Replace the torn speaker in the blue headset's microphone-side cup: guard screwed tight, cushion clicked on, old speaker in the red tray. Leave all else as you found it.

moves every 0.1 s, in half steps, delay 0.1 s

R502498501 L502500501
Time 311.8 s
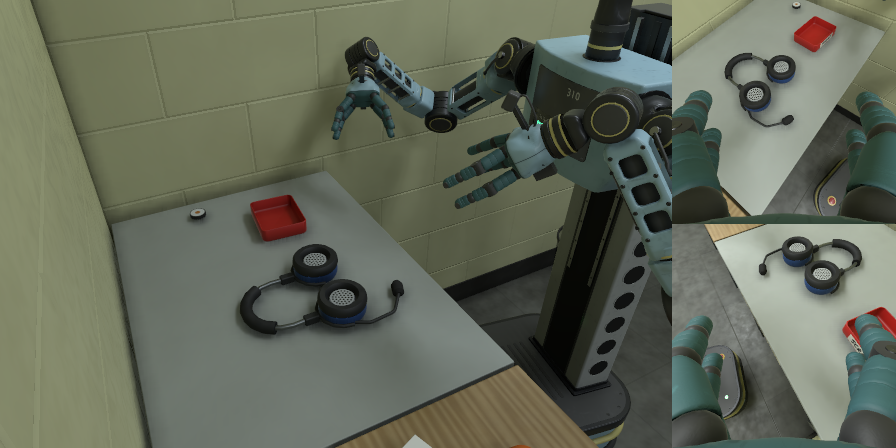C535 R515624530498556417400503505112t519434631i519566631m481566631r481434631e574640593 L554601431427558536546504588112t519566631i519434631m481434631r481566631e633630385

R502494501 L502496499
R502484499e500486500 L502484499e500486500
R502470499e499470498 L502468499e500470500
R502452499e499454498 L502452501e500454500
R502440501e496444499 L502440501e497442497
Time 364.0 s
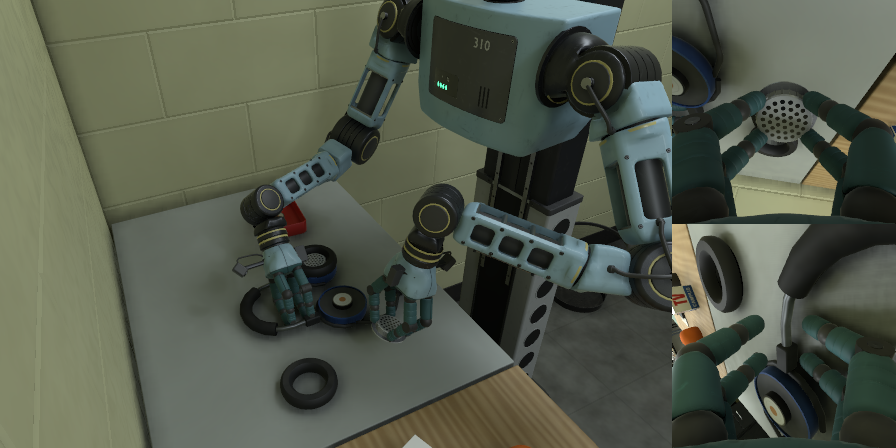C535 R480670424531571436469571563029t519477631i519522630m481522630r481477631e510626519 L522656402471595491555509417028t519522630i519478630m481478630r481523630e609614381

Li507525489m507525490r507474489
Ri500503501m500503501 Li507525489m507525490r507474489
R502504501t500504500i500496500m500496500r500504500 L497498509501498498500i507525489m507525490r507474489
R502506501 L486500523503494495500i507525489m507525490r507474489
R502508501t500504500i500496500m500496500 L466502546507486489500i507525489m507525490r507474489
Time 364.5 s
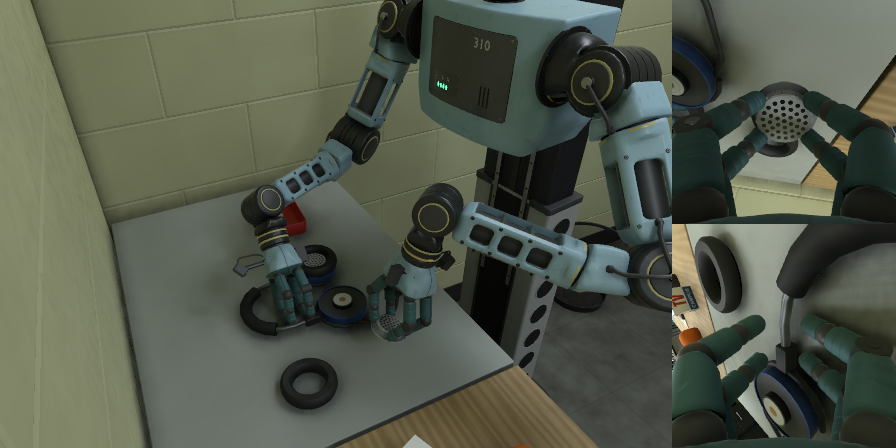C535 R480671424530571436469571564023t519480631i519519630m481519630r481479631e510626519 L522656403472596492556509418028t519522630i519478630m481478630r481523630e608615382

R501508502t500504500i500496500m500496500r500504500 L444504573511478482500i507525489m507525490r507474489
R501510502t500504501i500497501m500497501r500504501 L430502594515470475500i507525489m507525490r507474489
R501516502t500504500i500497501m500497501r500504500 L422502609514468471500i507525489m507525490r507474489e352528579
R502516499t500505500i500498501m500498501r500504500 L423506606514466471500i507525489m507525490r507474489e357508574
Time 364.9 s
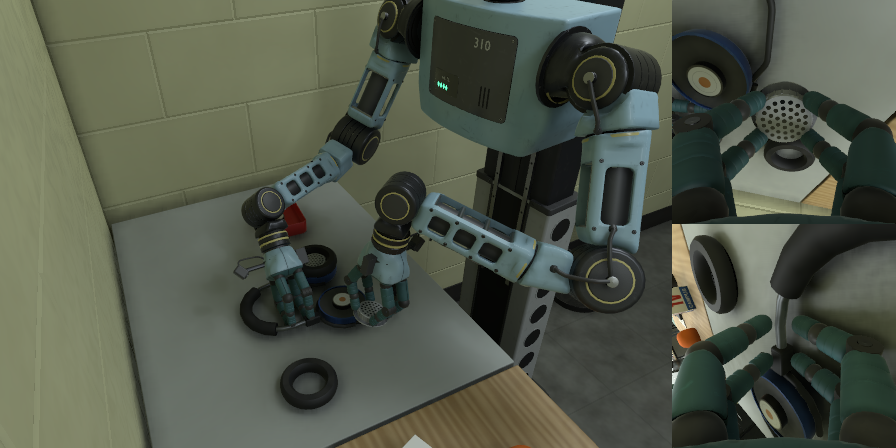C535 R480672424530571436469571564012t519484631i519512630m481512630r481483631e510626519 L511657417486599496569507428028t519522630i519478630m481478630r481523630e588622393

R502514499t500506500i500498501m500498501r500501500 L430518596510466472500i507525489m507525490r507474489e377496572
Rt499500500i500498502m500498502r500501500 L448528572508470479500i507525489m507525490r507474489
Ri500498501m500498501 L471534542505476488500i507525489m507525490r507474489
Rt500500499i500497501m500497501 L489528518503484497500i507525489m507525490r507474489
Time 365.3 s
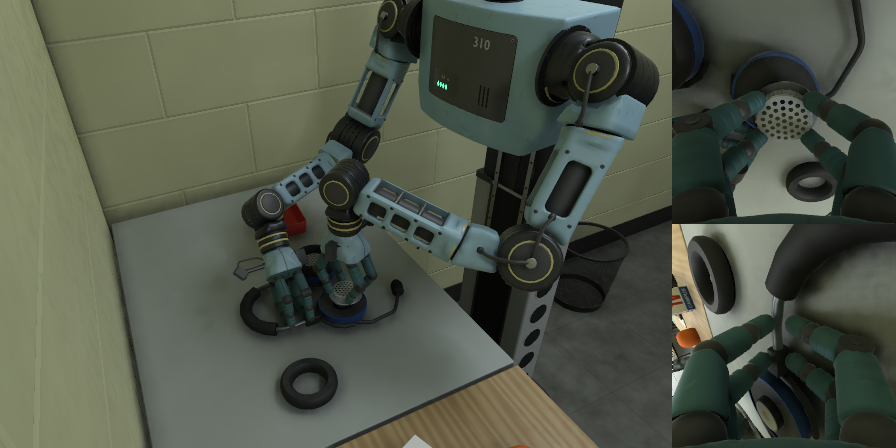C535 R480673424531570436470571563007t518484632i519507630m481507630r481480632e510626519 L502661431500600499581499442028t519522630i519478630m481478630r481523630e571622404

Rt500503499i500501500m500501500 L499518502i507525489m507525490r507474489
Rt500508497i500495497m500495497r500511496 Li507525489m507525490r507474489
Ri500494497 Li507525489m507525490r507474489
Rt500507498m500494498 Li507525489m507525490r507474489
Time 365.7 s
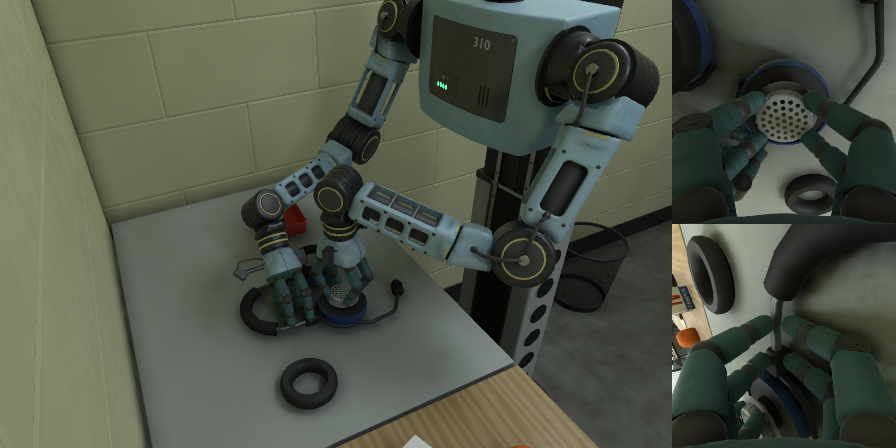C535 R480673424531570436470571563002t519485631i519504629m481507630r481481631e510626519 L501663431500600500584500445028t519522630i519478630m481478630r481523630e571622405

Ri500497499m500494498r500509498 Li507525489m507525490r507474489
Li507525489m507525490r507474489
Li507525489m507525490r507474489
L501500498i507525489m507525490r507474489
Li507525489m507525490r507474489
Li507525489m507525490r507474489
L501498498i507525489m507525490r507474489
Li507525489m507525490r507474489
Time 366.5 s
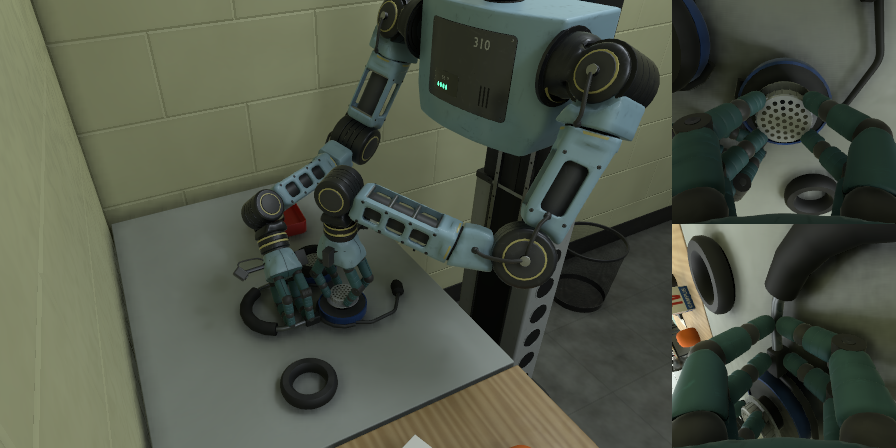C535 R480673424531570436469571563000t519485631i519502628m481507630r481481631e510626519 L501663431500600500583500445028t519522630i519478630m481478630r481523630e571622404

Li507525489m507525490r507474489
Li507525489m507525490r507474489
Li507525489m507525490r507474489
L499502498i507525489m507525490r507474489
L499506498i507525489m507525490r507474489
L499510498i507525489m507525490r507474489
L499514498i507525489m507525490r507474489
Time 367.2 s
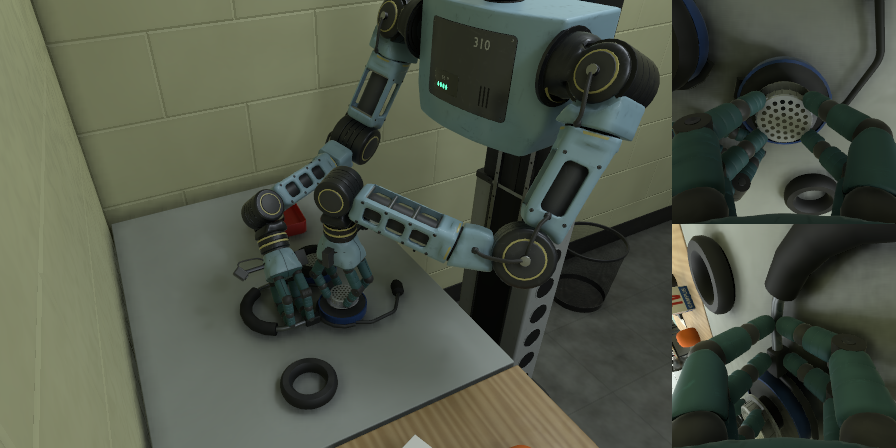C535 R480673424531570436469571563000t519485631i519502628m481507630r481481631e510626519 L501664431500600500583500445028t519522630i519478630m481478630r481523630e571622404

L502516499i507525489m507525490r507474489
L502514499i507525489m507525490r507474489
L502510499i507525489m507525490r507474489
Li507525489m507525490r507474489
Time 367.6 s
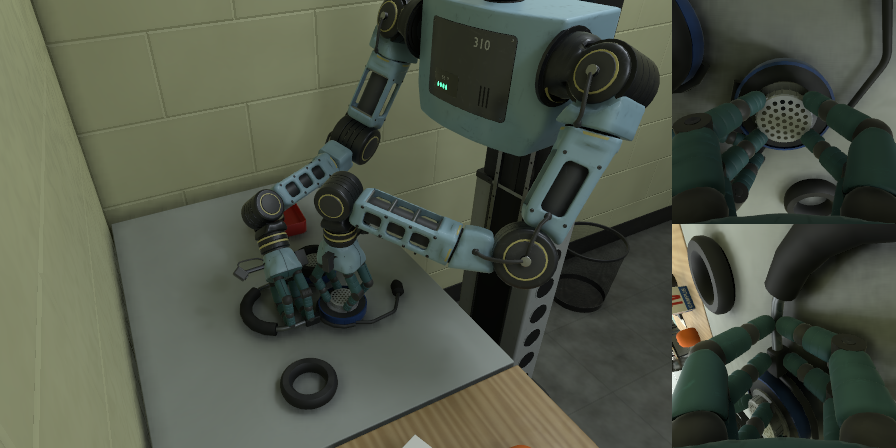C535 R480673424531570436469571563000t519486631i519502628m481507630r481481631e510626519 L501666431500600500584500445028t519522630i519478630m481478630r481523630e572623405

Li507525489m507525490r507474489
Li507525489m507525490r507474489
Li507525489m507525490r507474489
Li507525489m507525490r507474489
L500502500500522500500i507525489m507525490r507474489
L500502500500566500500i507525489m507525490r507474489e488482468
L500502500500604500500i507525489m507525490r507474489e480468446
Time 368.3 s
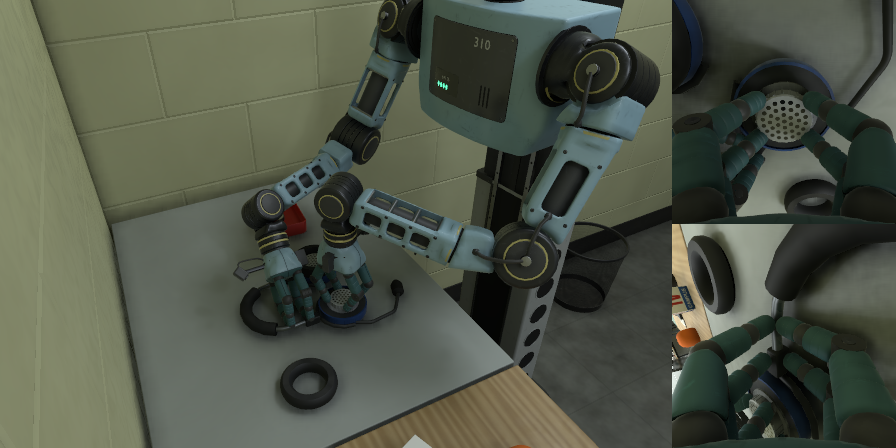C535 R480673424531570436469571563000t519486631i519502628m481507630r481481631e510626519 L501666431500600500580500440028t519522630i519478630m481478630r481523630e571622403

Rm500493497 L500502500500628500500i507525489m507524490r507474489e473452429
L500502500502634499500i507525489m507524490r507474489
L500502500502636499500i507525489m507524490r507474489
L500502500502638499500i507525489m507524490r507474489
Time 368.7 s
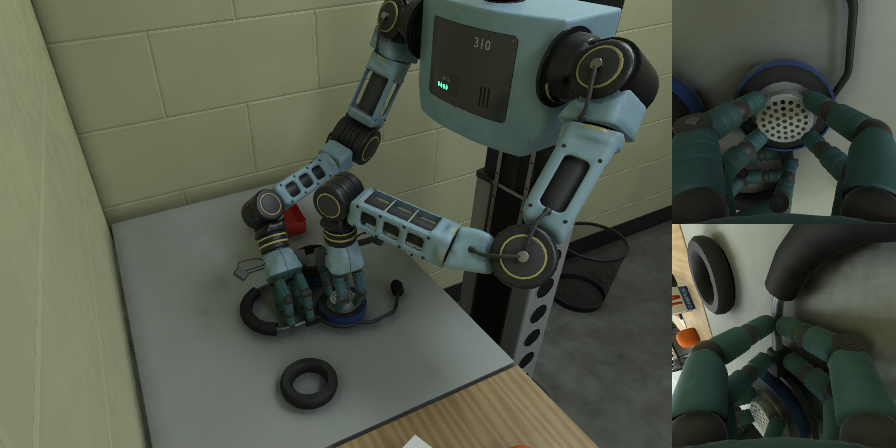C535 R480673424531570436469571563000t519486631i519502628m481507630r481481631e510626519 L501666431500600500521500402028t519522630i519478630m481478630r481523630e567614393

L500502500500638500500i507525489m507524490r507474489
L500502500500638500500i507525489m507524490r507474489
L500502500500636500500i507525489m507524490r507474489
L500502500502636499500i507525489m507524490r507474489
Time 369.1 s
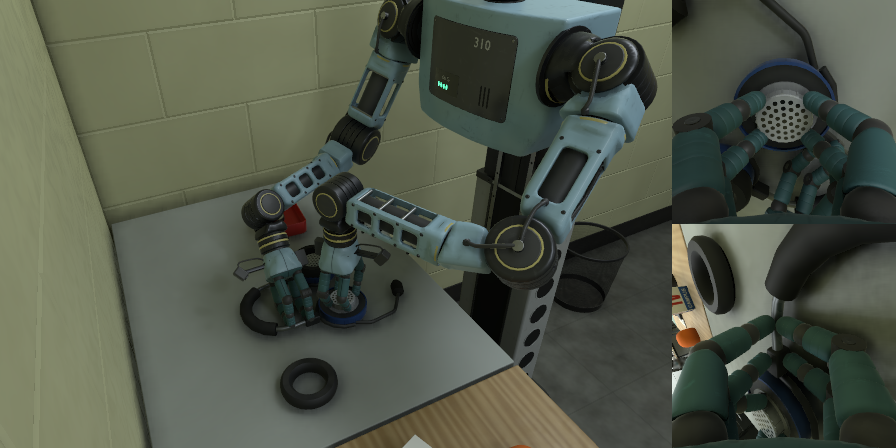C535 R480673424531570436469571563000t519486631i519502628m481507630r481481631e510626519 L501666431500600499445500417028t519522630i519478630m481478630r481523630e564609388

L500502500502638499500i507525489m507524490r507474489
L500502500502638499500i507525489m507524490r507474489
L500502500500636500500i507525489m507524490r507474489
L500502500500636500500i507525489m507524490r507474489
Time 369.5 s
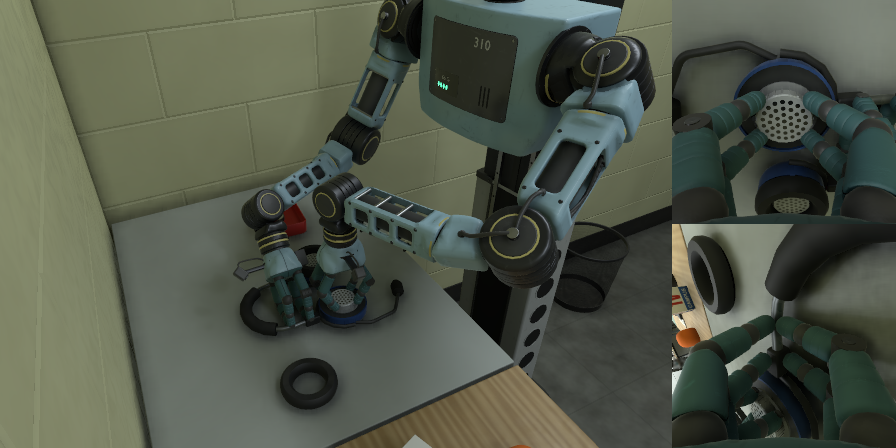C535 R480673424531570436469571563000t519486631i519502628m481507630r481481631e510626519 L501666431500600499404500472028t519522630i519478630m481478630r481523630e561604385

L500502500500636500500i507525489m507524490r507474489
L500502500502636499500i507525489m507525490r507474489
L500502500502636499500i507525489m507525490r507474489
L500502500502636499500i507525489m507525490r507474489
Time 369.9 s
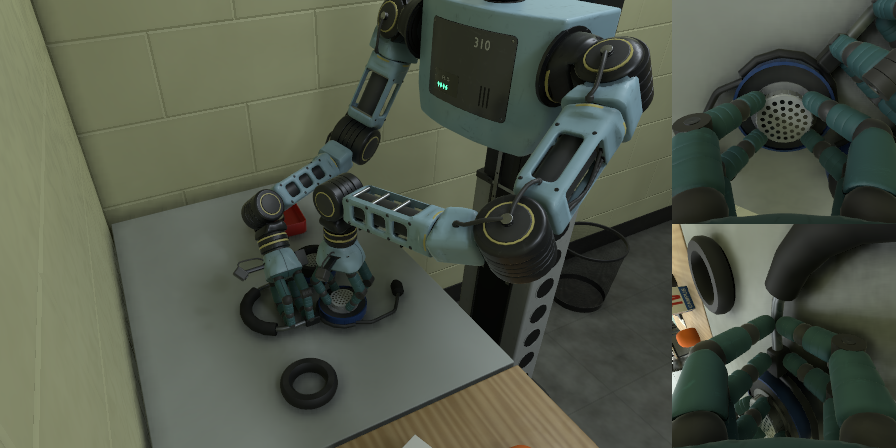C535 R480673424531570436469571563000t519486631i519502628m481507630r481481631e510626519 L501666431500600499413500549028t519522630i519478630m481478630r481523630e559599383

L500502500500636500500i507525489m507525490r507474489
L500502500500636500500i507525489m507525490r507474489
L500502500500636500500i507525489m507525490r507474489
L500502500500636500500i507525489m507525490r507474489
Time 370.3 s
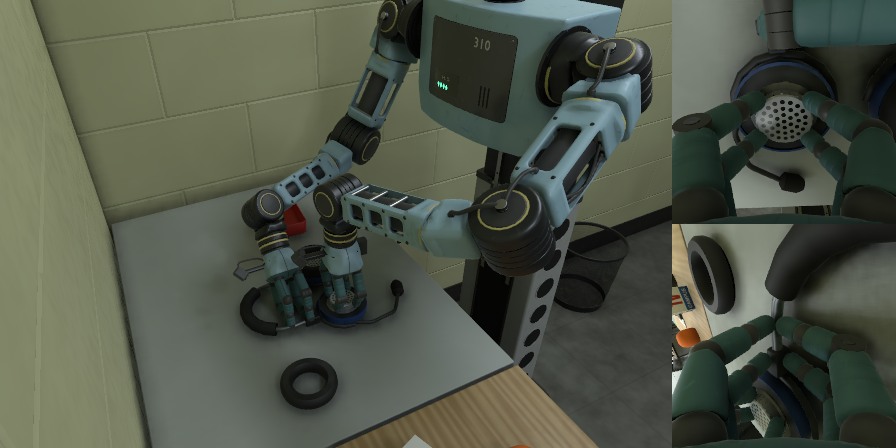C535 R480673424531570436469571563000t519486631i519502628m481507630r481481631e510626519 L501666431500600499484500599028t519522630i519478630m481478630r481523630e556593381

L502502499500636500500i507525489m507525490r507474489
L502502499500636500500i507525489m507525490r507474489
L500502500500636500500i507525489m507525490r507474489
L500502500500636500500i507525489m507525490r507474489
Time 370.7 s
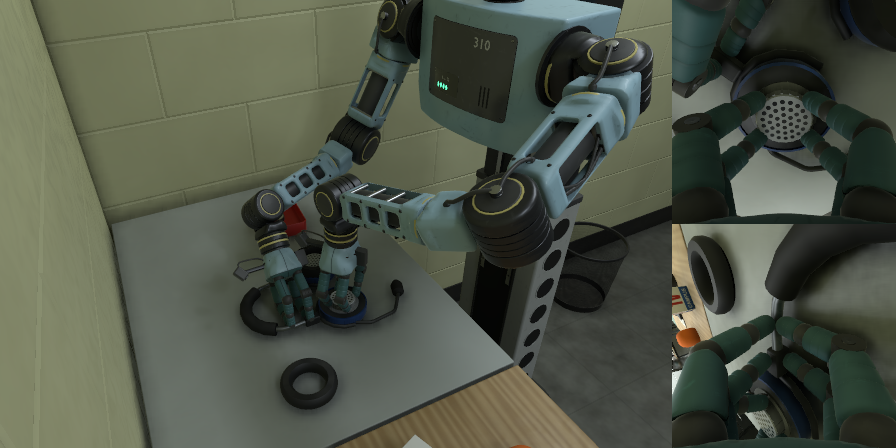C535 R480673424531570436469571563000t519486631i519502628m481507630r481481631e510626519 L501666431499600500559501581028t519522630i519478630m481478630r481523630e554589380

L500502500500636500500i507525489m507525490r507474489
L502502499500636500500i507525489m507525490r507474489
L500502500499636498500i507525489m507525490r507474489
L500502500499636498500i507525489m507525490r507474489
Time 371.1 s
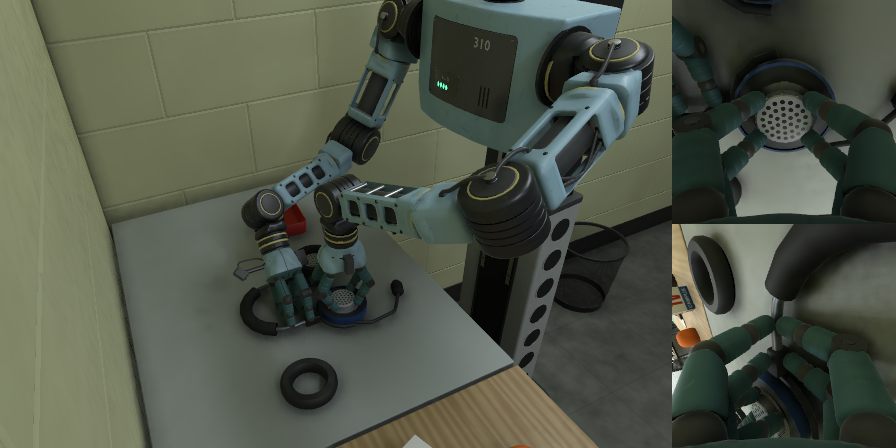C535 R480673424531570436469571563000t519486631i519502628m481507630r481481631e510626519 L501666431499600500599501514028t519522630i519478630m481478630r481523630e552585380

L500502500500636500500i507525489m507525490r507474489
L502502499500612500500i507525489m507525490r507474489
L502502499500570500500i507525489m507525490r507474489
L500502500500532500500i507525489m507525490r507474489
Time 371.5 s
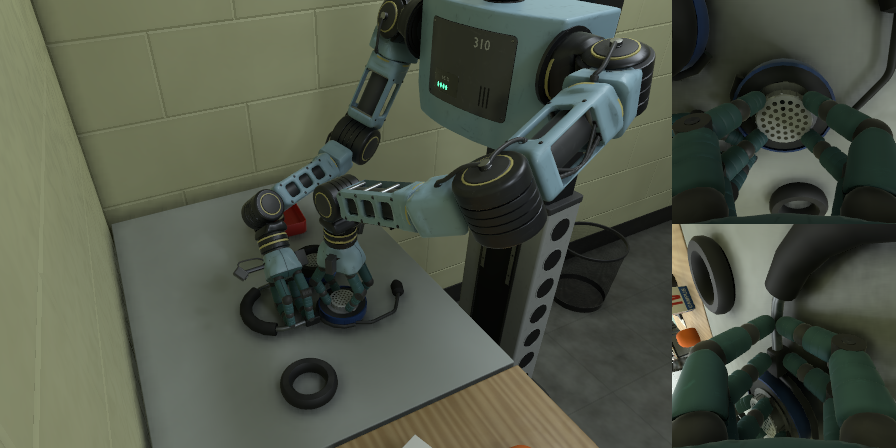C535 R480673424531570436469571563000t519486631i519502628m481507630r481481631e510626519 L501666431500600500583500445028t519522630i519478630m481478630r481523630e550582380

Li507525489m507525490r507474489
Rt500505499i500498499 Lt498485495i507525489m507524490r507474489
Li507525489m507524490r507474489
Lt499489497i505520493m505519493r505480493
Lt500496499i502507498m502507498r502493498
R504508499 L500496500500500500500t500501500i500499500m500499500r500501500
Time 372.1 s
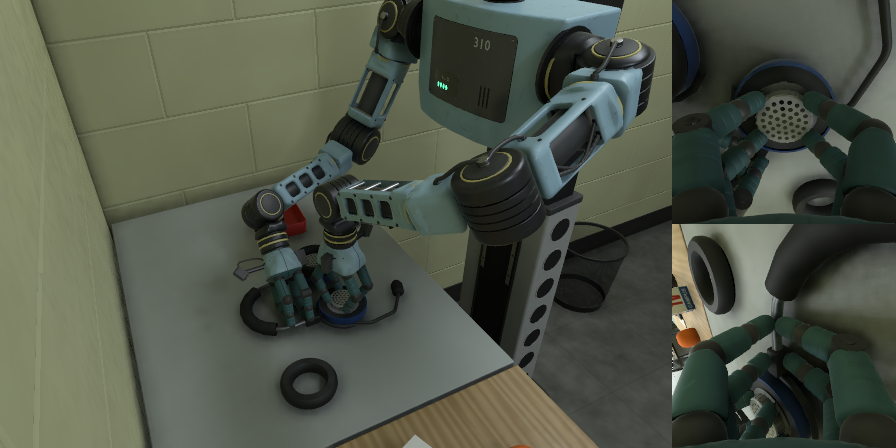C535 R480673424531570436469571563000t519485631i519501628m481507630r481481631e510626519 L501666431500600500579500439029t519523630i519477630m481478630r481524631e550582380

L502486499500496500500t500503500i500497500m500497500r500503500
L503472497500488500500t500505500i500495500m500495500r500504500
L511454480500476500500t499509500i500491500m500491500r500508500
L522446456500464500500r500507500
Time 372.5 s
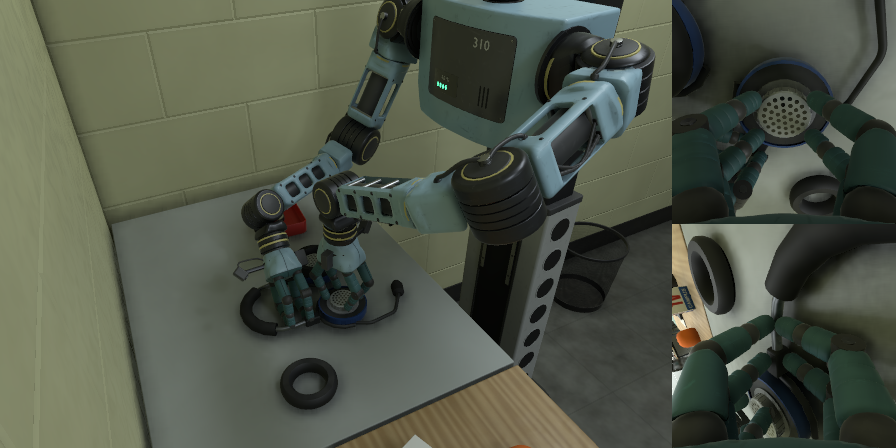C535 R480673424531570436469571563000t519485631i519501628m481506630r481481631e510626519 L501663430500600500582500443040t519528630i519472631m481472631r481529631e551580379

L537458427500456500500i500495500r500504500
L542476404500454500500
L534490390500452500500t500500501
L515496383499452498500
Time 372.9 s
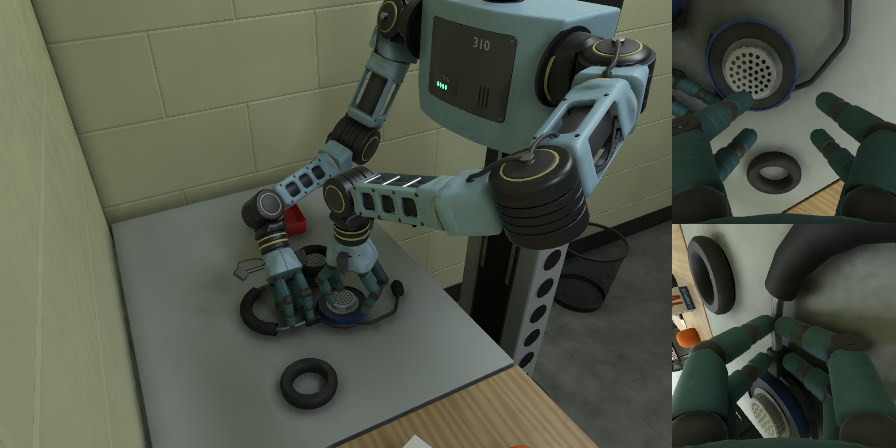C535 R480673424531570436469571563000t519485631i519501628m481506630r481481631e510626519 L507657418499600500593501463049t518533630i519467630m481467631r481532631e559576371

L480500389499452498500
L445502399499452498500
L419504411500452500500i500500501
L410504420498454501500
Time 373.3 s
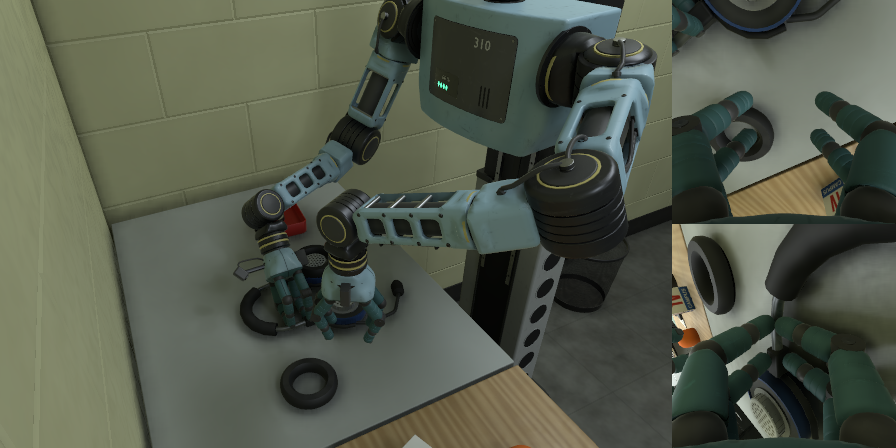C535 R480673424531570436469571563000t519485631i519501628m481506630r481481631e510626519 L501657398500600501600500495049t518533631i519467631m481467631r481532631e565576367

L412514430498454501500
L424524441498456501500
L449530463499462502500
L474530483499472502500
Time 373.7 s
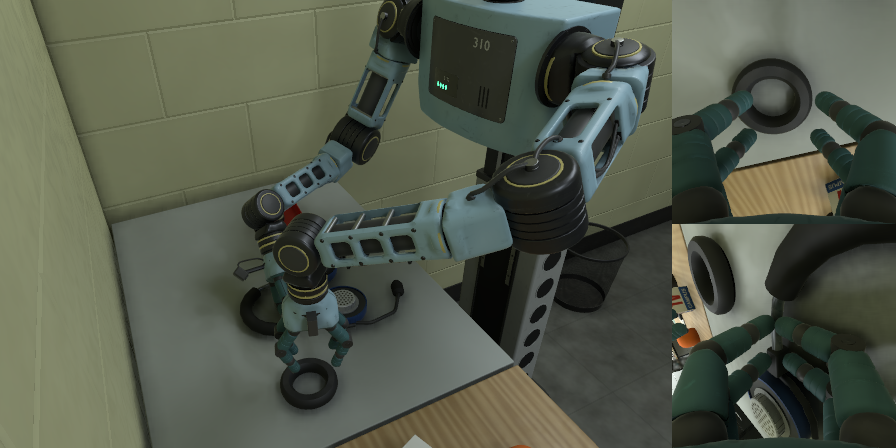C535 R480673424531570436469571563000t519485631i519501628m481506630r481481631e510626519 L488660387501600501598499521049t518533631i519467631m481467631r481532631e558579373

L493520496
L500512500
hold
hold
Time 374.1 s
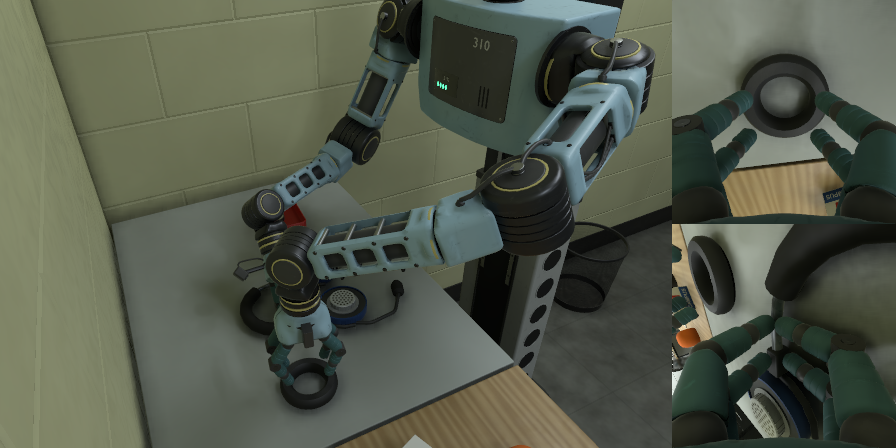C535 R480673424531570436469571563000t519485631i519501628m481506630r481481631e510626519 L487663387500600500596500527049t518533631i519467631m481467631r481532631e557580374

hold
Lt500506500i500494500m500494501r500506501
Ri501500499m501493496r501509498 L500504500t500518500i500482500m500482501r500518501
L500510500t500525499i500475499m500475500r500526500
L502520501t500520499i500479499
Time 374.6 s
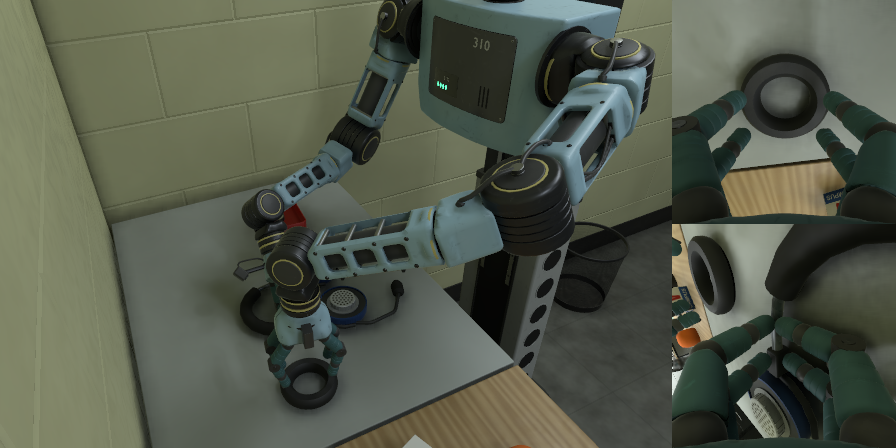C535 R480673424531570436469571563000t519485631i519501627m481506629r481481631e510626519 L487664387500600500596500527079t518549632i519453632m481453632r481547632e557581374

L502532501
L502542501
L502542501t500501500i500498500
L501532502
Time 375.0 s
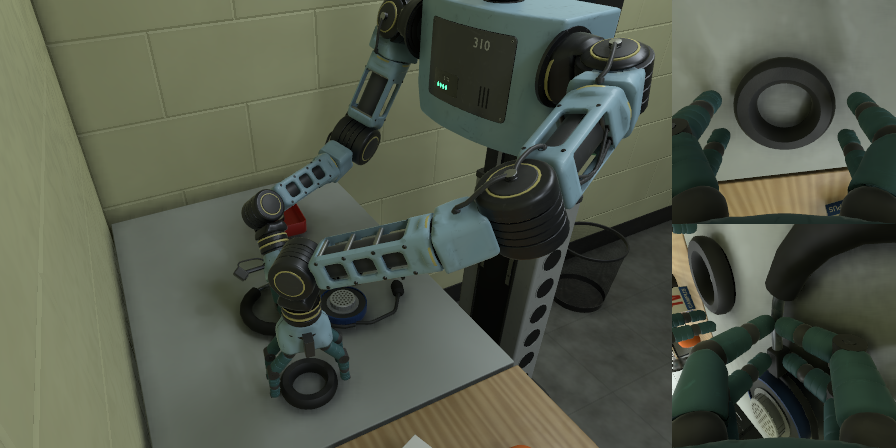C535 R480673424531570436469571563000t519485631i519501627m481506629r481481631e510626519 L487670387500600500596500527102t518559631i519441631m481442631r481559631e556584376

L502518499
hold
hold
Ri500500501m501493497r501508498
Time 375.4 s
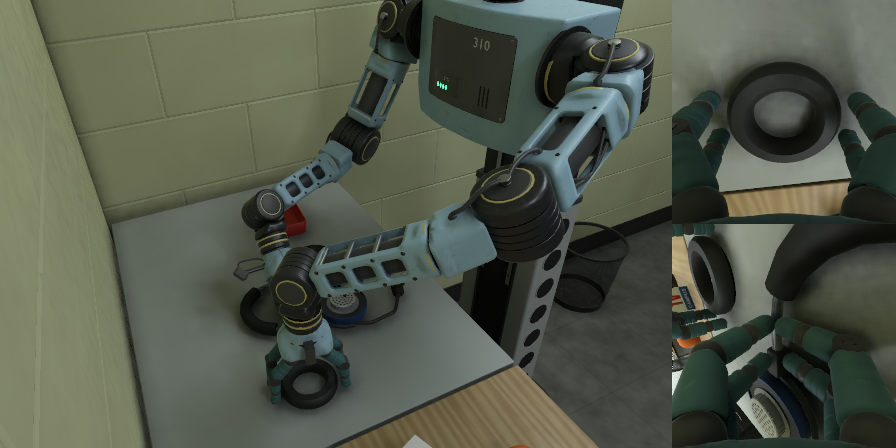C535 R480673424531570435469571563000t519485631i519501628m481506629r481481631e510626519 L487672387500600500596500527102t518559631i519441631m481442631r481559631e555585377

L500500500
hold
Lt500487500i500512500m500513500r500488500
L500502500
Lt500488500i500512500m500512500r500488500
Lt501500500i500505500m500499500r500495500
L502502501t500497501m500505501
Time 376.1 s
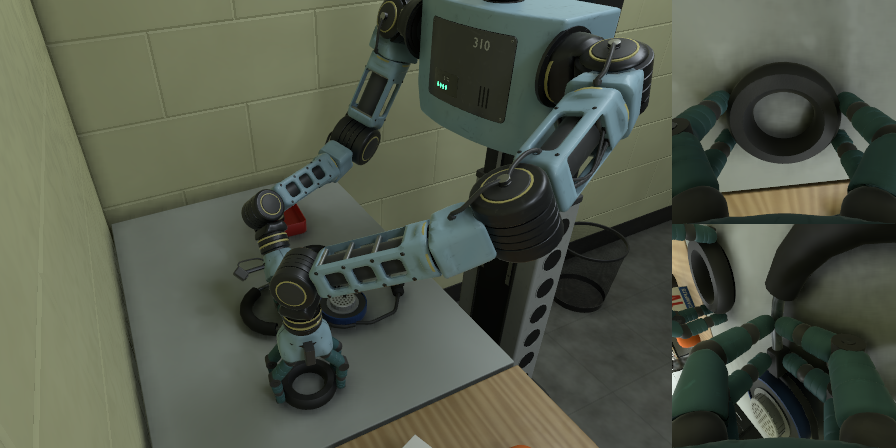C535 R480673424531570435469571563000t519485631i519501628m481506629r481481631e510626519 L487673387500600500596500527083t519549631i519450631m481450631r481549631e555585377

Lt500493501i500509501m500511501r500492501
Ri500499499m501493497r501508498 Lt500489501i500514501m500517501r500486501
Rm501494497r501508498 Lt500490500i500514501
Rm501494497r501508498 Lm500515500
Rm501494498r501508498
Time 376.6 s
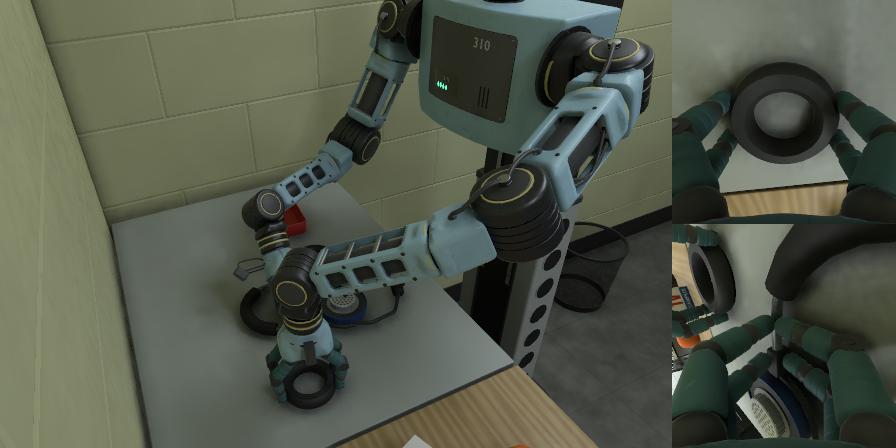C535 R480673424531570435469571563000t519485631i519501627m481506629r481481631e510626519 L487673387500600500596500527076t519546631i519453632m481454631r481546632e555585377

L500498500
L500492500
L500490500500482500500
L502490499500452500500
L502494499500424500500
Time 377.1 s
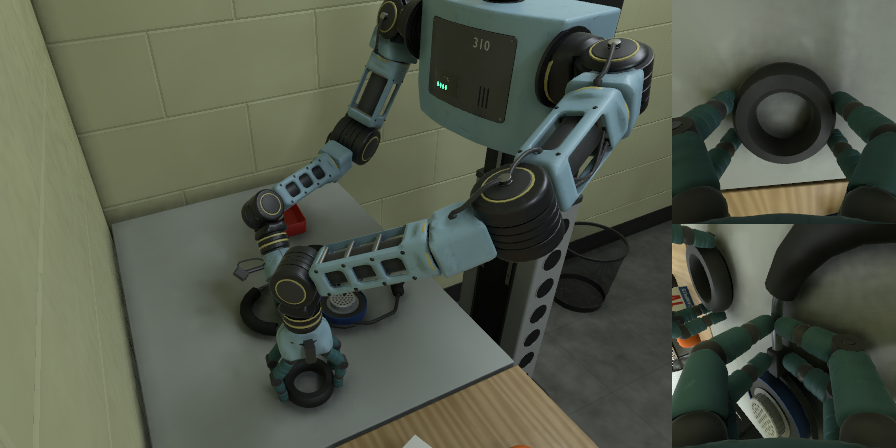C535 R480673424531570436469571563000t519485631i519501627m481506630r481481631e510626519 L487671387500600500593500536073t519544631i519455632m481456631r481545632e556585376

L502496499500408500500
L502496499500404500500
L502496499500402500500
L502490499500416500500m500509500r500490500
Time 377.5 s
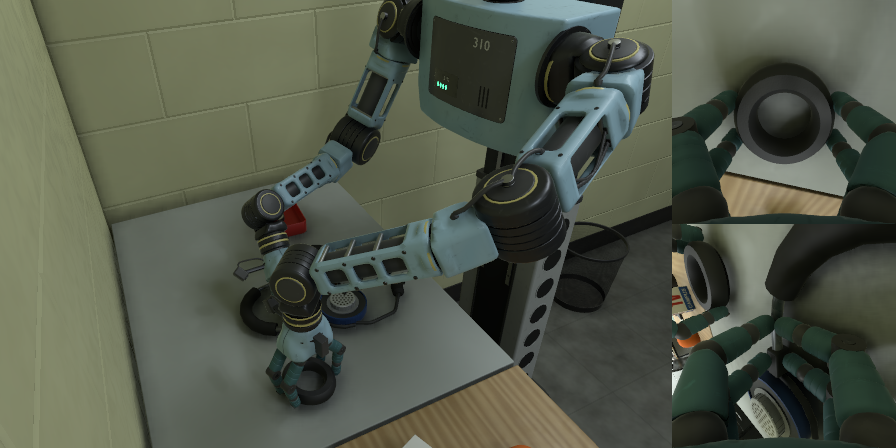C535 R480673424531570436469571563000t519485631i519500627m481506630r481481631e510626519 L487671387500600500561500579071t519544631i519456632m481457632r481544632e556585376

L500476500500440500500
L502452501500460500500m500509500
L506426505500464500500
L527424519500460500500
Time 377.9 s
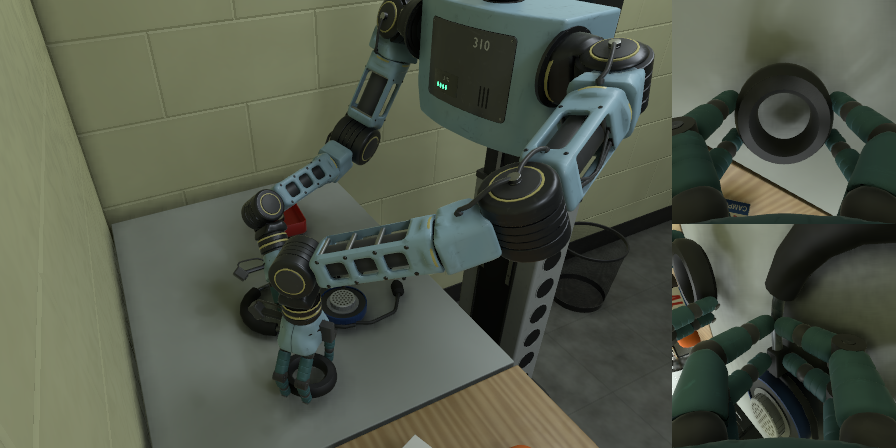C535 R480673424531570436469571563000t519485631i519500627m481506630r481481631e510626519 L487664387500600500533500594070t519543631i519457632m481457632r481544632e558582374

L557442544500456500500
Rt499506498i500499500m501494498r501508498 L586470566500454500500
Rm501494498r501508498 L603488580499454498500
Rm501494497r501508498 L596496592501452498500
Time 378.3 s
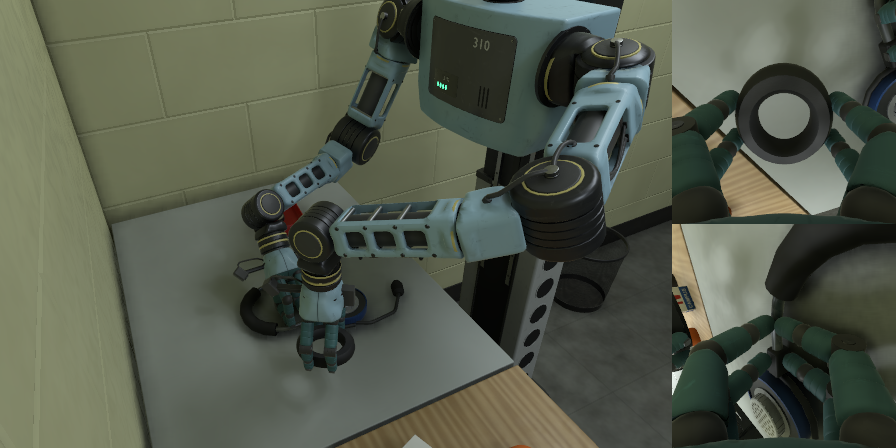C535 R480673424531570436469571563000t518486631i519500627m481506630r481481631e510626519 L499657396499600499507501600069t519543631i519457632m481457632r481543632e566578367

Rm501494497r501508498 L578500606501452498500
Rm501494497r501508498 L542502619501454498500
Rm501494498r501508498 L502502627502460499500i500507500
L471506621502470499500i500506500r500492500e423522558
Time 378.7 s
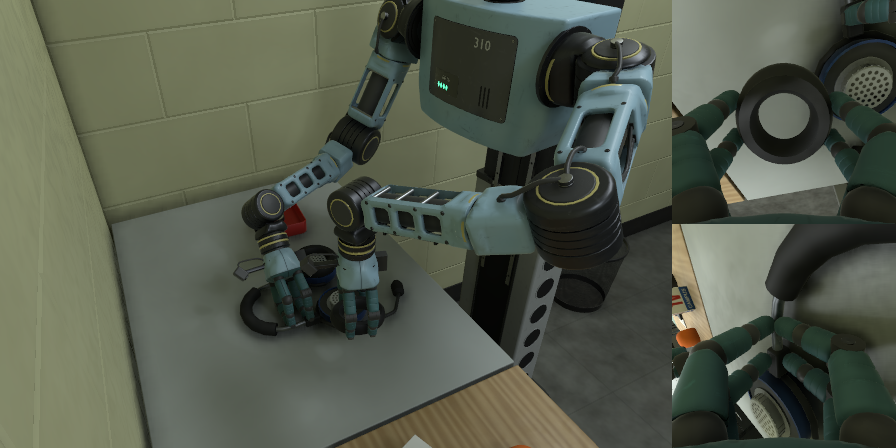C535 R480673424531570436469571563000t518486631i519500627m481506630r481481631e510626519 L507657415500600499481501598069t519542631i519458632m481457632r481543632e564581369

L458516611t500496500m500508500r500493500e422522567
L464526584i500505500m500507500
L479532548t500497500
L493528519r500494500
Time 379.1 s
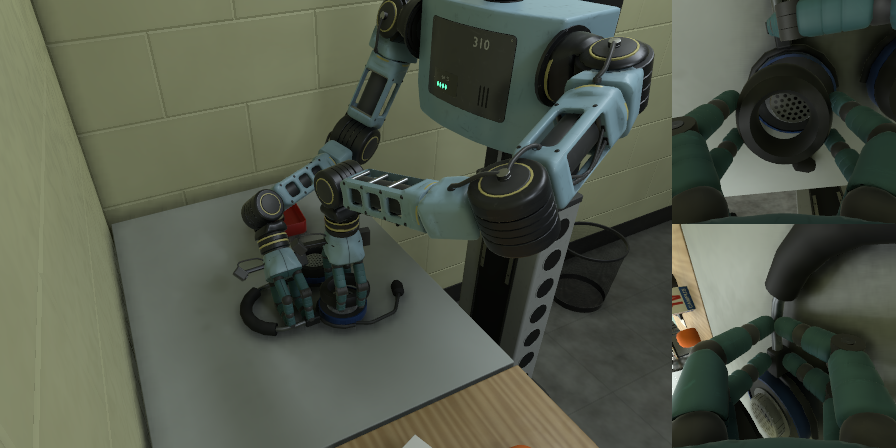C535 R480673424531570436469571563000t518486631i519500627m481506630r481481631e510625519 L501660430500600499473501596069t518542631i519457632m481457632r481543632e553584379

hold
Lt500496500i500506500m500508500r500492500
Lt500495500i500507500m500509500r500491500
hold
hold
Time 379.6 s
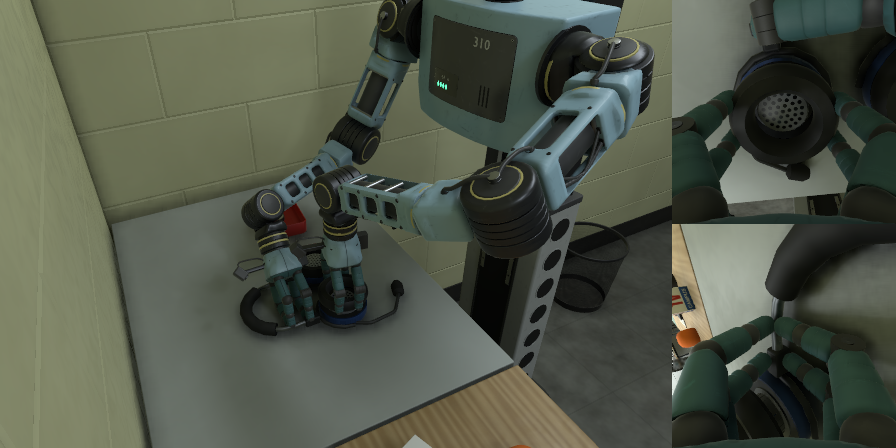C535 R480673424531570436469571563000t518486631i519500627m481506630r481481631e510625519 L501662431500600500474500596072t518544631i519455632m481455632r481545632e553586379

L501504498t500492500i500513500m500515499r500486500
L501506498t500483499i500527497m500529496r500473497
L501514498t500474496i500540492m500541491r500460492
L501518498t500472496i500542491m500544490r500458491
L502522499t500473496m500543490
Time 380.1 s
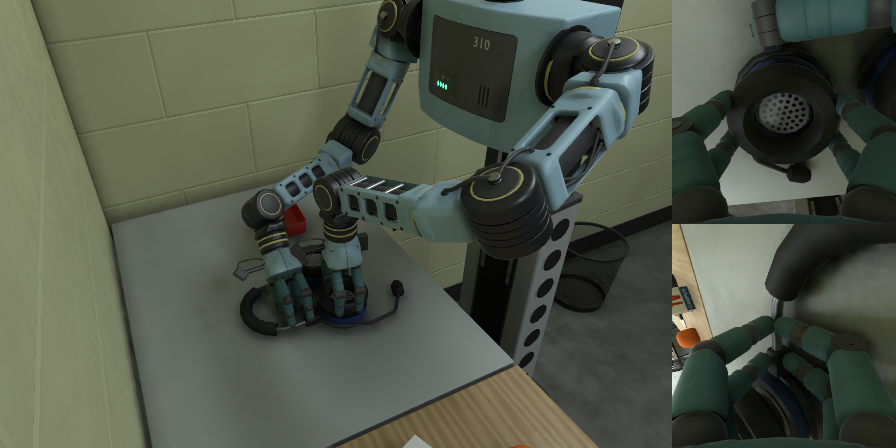C535 R480673424531570436469571563000t518486631i519500627m481506630r481481631e510625519 L501664431500600500474500596073t519544631i519455632m481455632r481545632e553586380

L502524499i500541492m500542491r500459492
L502524499500498500500t499474497
L502524499t499473496i500542491m500543490r500458491
L502528499t499472496i500544491m500545490r500456491
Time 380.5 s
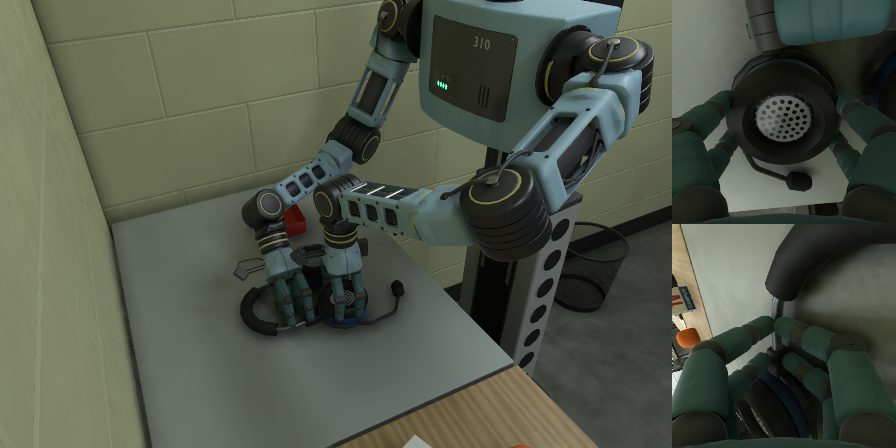C535 R480673424530570436469571563000t518486631i519500627m481506630r481481631e510625519 L501666431499600500473500596075t519545631i519454632m481454631r481546632e553587380

L502528499t499471496i500545490m500546490r500455490
L504528499
Li500546490
Lt499470495i500548489m500548489r500454489
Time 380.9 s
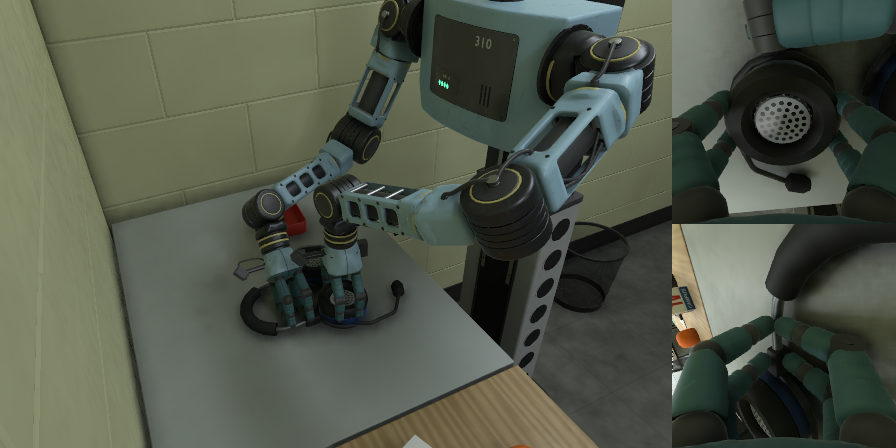C535 R480673424530570435469571563000t518486631i519500627m481506630r481481631e510625518 L501667431499600500473500596078t519546630i519451631m481451631r481547631e553588380

Lt499469495m500550488r500453488
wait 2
L503518497
L503510497i500550489m500551488r500451488
L503502497
L503494497
Lt499467495i500552488m500552487r500450488
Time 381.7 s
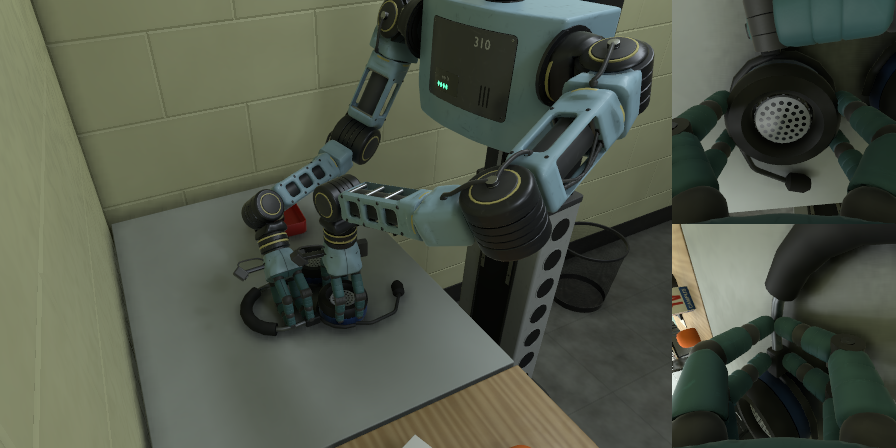C535 R480673424531570435469571563000t518486631i519500627m481506630r481481631e510626518 L501666431500600500473500596078t519546630i519451631m481451631r481547631e553588380

L504494499t499466495m500553487r500449487
Li500552487
Li500553487m500554486
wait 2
R502496501t500503499m500497499r500504499 L502496499t499482499i500528498m500529498r500472498
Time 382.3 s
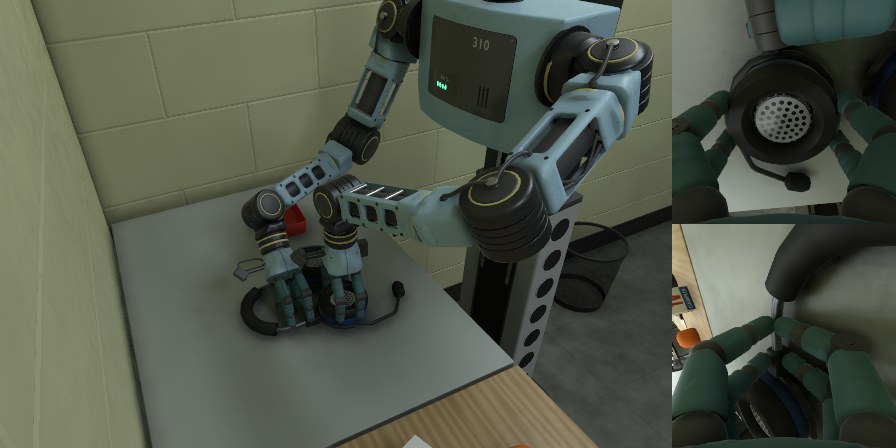C535 R480673424531570436469571563000t518486631i519500627m481506630r481481631e510626519 L501666430500600500473500596078t520546630i519451631m481451631r481547631e553587380

R502484501t500499500m500499500r500499500 L502498499t500499500i500499500m500499500r500499500
R502484501t500498500i500502500m500502500r500498500 Lt500502500i500498500m500498500r500502500
R502486501t500495500i500505500m500505500r500495500 L502496501t500504500i500496500m500496500r500504500
R501488504t500493500i500516502m500514500r500492500 L502490501t500512500i500491500m500491500r500510500
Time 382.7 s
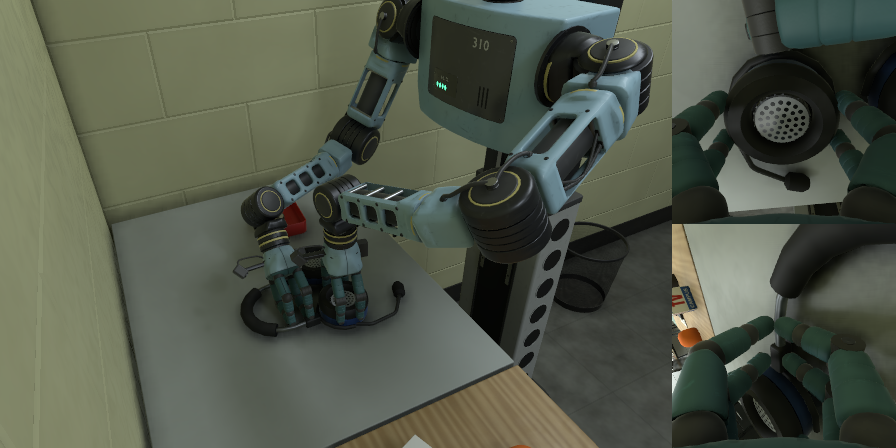C535 R480671424531571436469571564002t518483631i519502627m481507630r481479631e510626519 L501666430500600500473500596084t520549630i519448631m481448631r481550631e553587380

R498484509i500517503m500514501r500496500 L502478501t499513500i500489500m500490500r500512500
R493472519i500515503r500501500 L502460499499500504500t499507500i500494500m500495500r500507500
R486458531505500503500i500509502 L506444498499500511500i500501500m500500501
R478440546515500508500i500506501m500503500r500503500 L517432489498500521500i500503500m500502500r500499500
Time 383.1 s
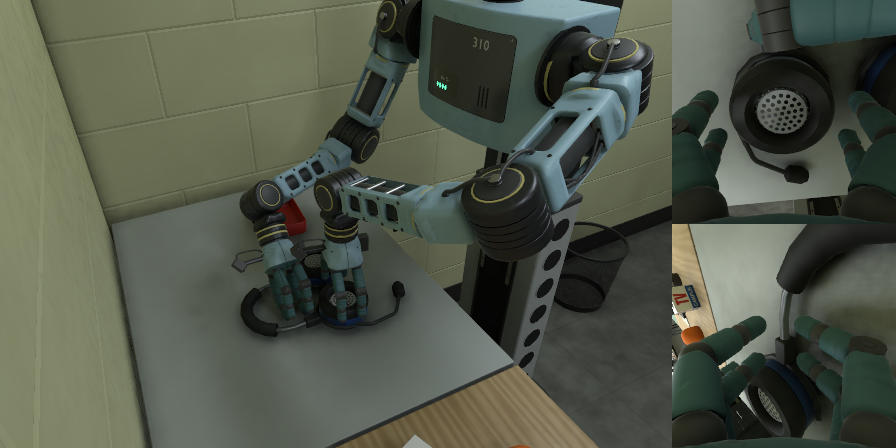C535 R479667426530571437469570564024t518478631i519518630m481520631r481476631e510625522 L501660430497600500473500596103t519559631i519440631m481440631r481559631e554585378

R473424558527500513500 L531426478499500532500m500502500
R469416565534500517500m500501500 L545426468498500536500
R469418565536500516500 L550430464500500535500
R475434555531498514500 L543446468500500529500
